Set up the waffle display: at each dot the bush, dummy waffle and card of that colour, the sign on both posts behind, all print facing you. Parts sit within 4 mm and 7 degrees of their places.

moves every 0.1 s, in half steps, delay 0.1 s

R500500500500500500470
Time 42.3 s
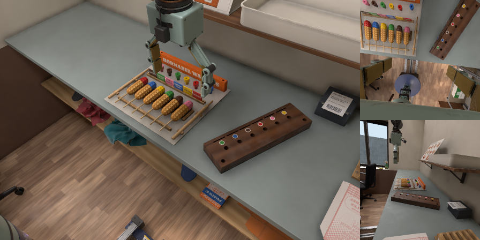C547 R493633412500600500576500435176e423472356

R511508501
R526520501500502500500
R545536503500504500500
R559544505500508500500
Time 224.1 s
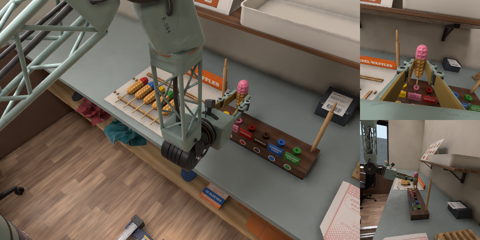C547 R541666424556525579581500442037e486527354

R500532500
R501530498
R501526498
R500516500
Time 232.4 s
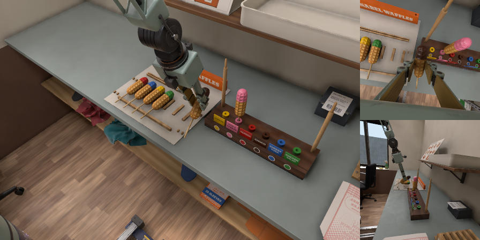C547 R508668426531591526580489441037e439487369

R573464456528498478500
R572466458530498478500
R575468462531498479500
R573470465531500479500
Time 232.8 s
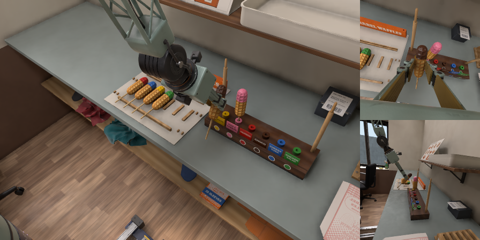C547 R524660417544578545580490440037e447486356

R571474469533500480500
R575478470533498480500
R576480473535498481500
R574484479534496483500
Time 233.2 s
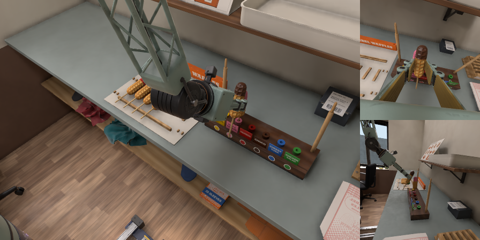C547 R539655410552559562579494439037e461493345

R575486481535496481500
R578494483537496482500
R577502485535496481500
R572516487529496485500
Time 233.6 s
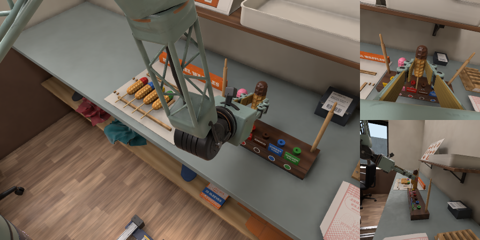C547 R555653407556536575581498441037e478508336

R560528490523498488500
R536534494514500493500
R514532498
R503520499501502498500
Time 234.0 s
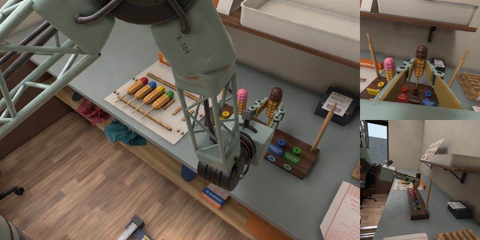C547 R563658405556524580582501443037e489521332

R502510501
hold
hold
R500506500
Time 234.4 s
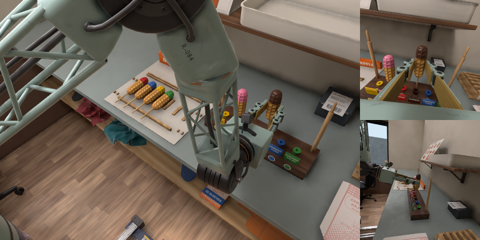C547 R563660405556524579581500442037e491524333

R500512500
R502514501
R500510500503500499500
R500508500
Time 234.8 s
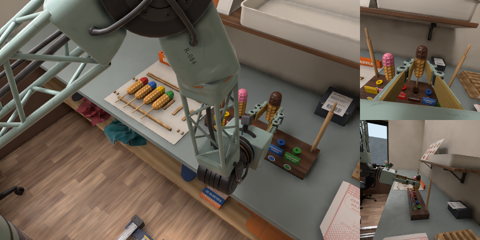C547 R563662405556524579581500442037e492527333

R501508498
R500506500
hold
hold
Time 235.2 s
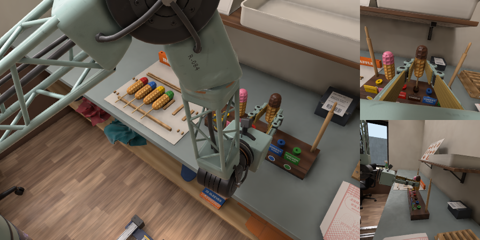C547 R563663405556523579581500442037e493528333

hold
R500510500
R502522501
R502530501
R500532500
